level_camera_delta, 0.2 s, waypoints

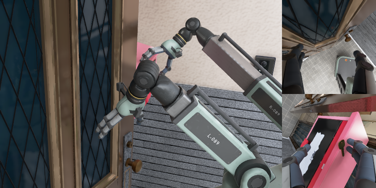R 67 444 1404, -68 71 -18, -63 -69 -35, 95, tips 0 -58 145, 12 54 147, -12 55 147. L -42 514 990, -29 87 39, 81 1 58, 126, tips 0 75 145, 12 -74 147, -12 -74 147. Camera 1746, 2 37 93, 100 -5 0

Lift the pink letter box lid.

R500488497500500500501t500500500i500502500m500502500 L499500499
